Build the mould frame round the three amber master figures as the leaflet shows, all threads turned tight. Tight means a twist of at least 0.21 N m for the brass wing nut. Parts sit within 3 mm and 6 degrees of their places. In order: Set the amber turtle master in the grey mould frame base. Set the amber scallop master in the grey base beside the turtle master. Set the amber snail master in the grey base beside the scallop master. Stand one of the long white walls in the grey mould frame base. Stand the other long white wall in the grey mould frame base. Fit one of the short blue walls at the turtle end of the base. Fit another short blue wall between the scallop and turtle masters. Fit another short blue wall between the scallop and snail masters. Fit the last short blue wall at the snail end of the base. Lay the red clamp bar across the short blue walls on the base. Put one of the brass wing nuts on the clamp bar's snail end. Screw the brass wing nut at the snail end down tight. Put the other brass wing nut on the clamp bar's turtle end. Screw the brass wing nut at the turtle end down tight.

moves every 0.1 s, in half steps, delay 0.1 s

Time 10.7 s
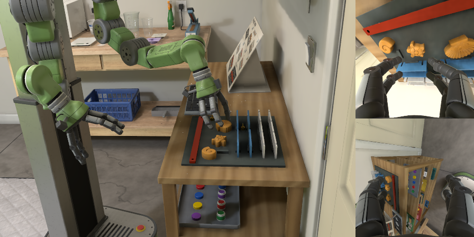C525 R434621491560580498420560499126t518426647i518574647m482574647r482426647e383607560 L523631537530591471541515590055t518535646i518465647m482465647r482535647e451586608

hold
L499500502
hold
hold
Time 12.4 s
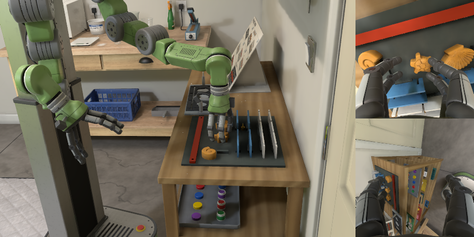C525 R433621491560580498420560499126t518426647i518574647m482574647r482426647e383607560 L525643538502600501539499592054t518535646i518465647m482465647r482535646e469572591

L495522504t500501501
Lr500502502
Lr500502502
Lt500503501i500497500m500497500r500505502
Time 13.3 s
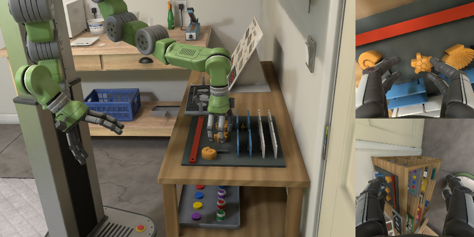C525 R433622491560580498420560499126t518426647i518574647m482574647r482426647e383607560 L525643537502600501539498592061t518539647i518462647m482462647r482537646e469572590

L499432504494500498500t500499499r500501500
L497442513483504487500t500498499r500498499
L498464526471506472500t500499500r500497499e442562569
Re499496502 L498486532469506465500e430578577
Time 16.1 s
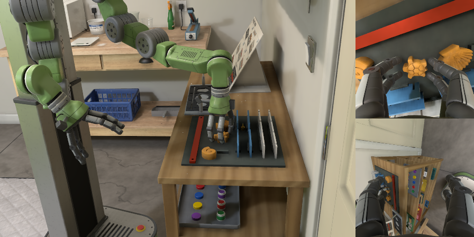C525 R434622491560580498420560499126t518426647i518574647m482574647r482426647e383606560 L526647542500600500546500589056t518536646i518464647m482464647r482535647e469575594

Lt500495500i500505500m500505500r500495500
Lr500495500
Lt500495500i500505500m500505500r500495500
Lt500495500i500505500m500505500r500495500
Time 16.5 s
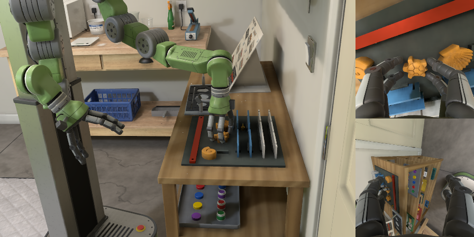C525 R433621491560580498420560499126t518426647i518574647m482574647r482426647e383606560 L526646542501600500546500589048t518532646i518468647m482468647r482532647e469575594

Lt500495500i500505500m500505500r500495500
Lt500495500i500505500m500505500r500495500
Lt500501500i500505500m500501500r500499500
Lt500496499i500506498m500506498r500494498
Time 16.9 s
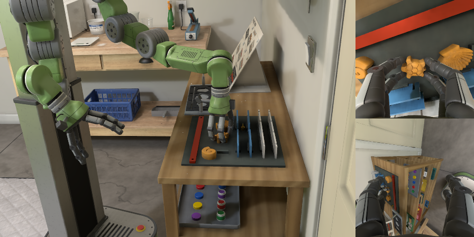C525 R434622491560580498420560499126t518426647i518574647m482574647r482426647e383606560 L526647542501600500546500589039t518527647i518473647m482472647r482528647e469575594

Lt500489497i500516495m500517495r500484495
Lt500481494i500524491m500526491r500474491
Lt500481494i500525491m500527491r500472490
hold
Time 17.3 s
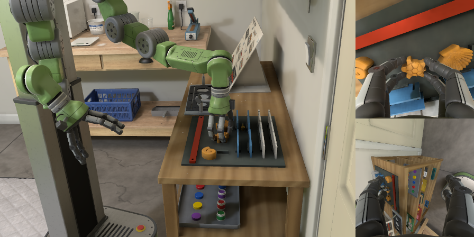C525 R434621491560580498420560499126t518426647i518574647m482574647r482426647e383606560 L526647542501600500546500589035t519526646i518475646m482474646r482526646e469575594

hold
Li500525491
L499496502
L499484502
L498468503
L498444506
L498430516502498501500
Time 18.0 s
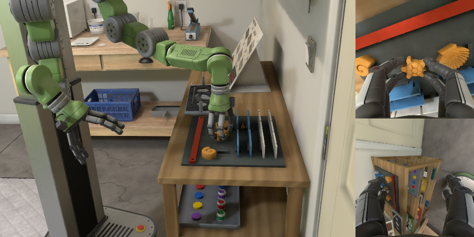C525 R434622491560580498420560499126t518426647i518574647m482574647r482426647e383606560 L526643542501600500545500589034t519525646i518475646m482474646r482526646e468574594

L500444556500492500500
L502470598500482500500
Re498502499 L503486616499466502500e474516569
Re498504499 L503494616498454499500e473516565
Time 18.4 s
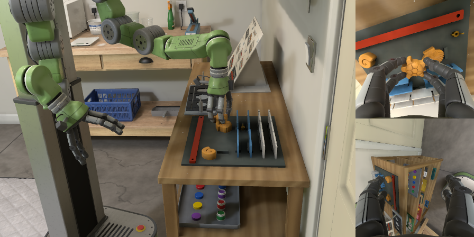C525 R434622491560580498420560499126t518426647i518574647m482574647r482426647e383606560 L526632553501600499539500592034t519525646i518475646m482474646r482526646e465574602

L501500612498448499500
L501500607500444500500
L500500604500442500500
L498500604500440500500
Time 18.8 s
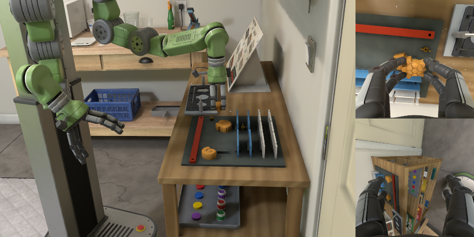C525 R434621491560580498420560499126t518426647i518574647m482574647r482426647e383607560 L527631577502600498503502600034t519525646i518475646m482474646r482526646e458579615

L493500606502440501500
L492500605502442501500
L490500604500442500500
L488502604499442502500
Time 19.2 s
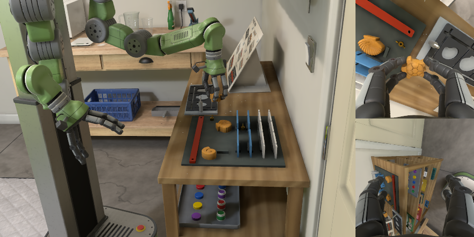C525 R434621491560580498420560499126t518426647i518574647m482574647r482426647e383607560 L526631599503600498460503591034t519525646i518475646m482474646r482526646e452582624

Re500502500 L485500605500440503500e475502529
L484500602502442501500e478500526
L483500601502442501500
L477500601500442503500
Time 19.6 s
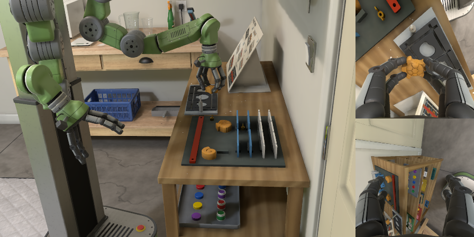C525 R434621491560580498420560499126t518426647i518574647m482574647r482426647e383607559 L523631621503600498424503565034t519525646i518475646m482474646r482526646e446584631

L477502601502444504500
L477504601502446504500
L476508600502454504500
L478512594502466501500
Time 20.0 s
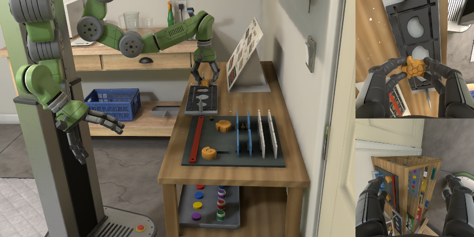C525 R434621491560580498420560499126t518426647i518574647m482574647r482426647e383607559 L519632644501600499404501528034t519525646i518475646m482474646r482526646e443585636

L483520578502478501500
L486528557502488501500
L491528531
L496524512
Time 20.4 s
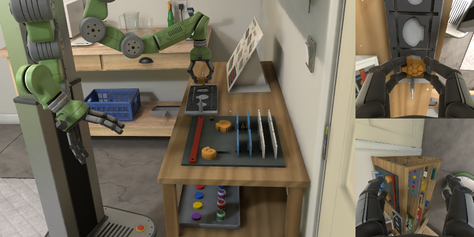C525 R434621491560580498420560499126t518426647i518574647m482574647r482426647e383607559 L515636661500600499400500509034t519525646i518475646m482474646r482526646e443587639

L499516502
L498510499
hold
L497502500
